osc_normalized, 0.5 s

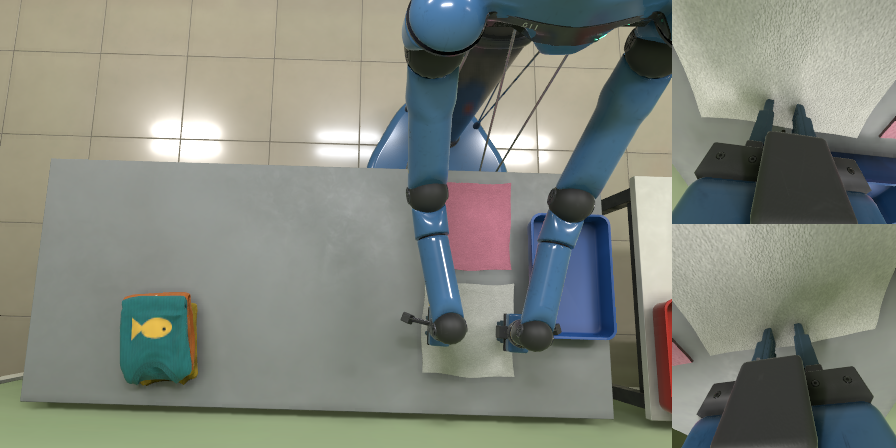R 617 -145 19, 0 0 -100, 100 -7 0, 29. L 633 50 19, 0 0 -100, -100 7 0, 29. Base. Camera 580 -413 1452, -17 1 -99, 1 100 1

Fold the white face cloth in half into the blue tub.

[0.001, 0.000, -0.024, 0.000, 0.000, 0.000, 0.37, -0.002, 0.001, -0.012, 0.000, 0.000, 0.000, 0.37, 0.000, 0.000, 0.000]
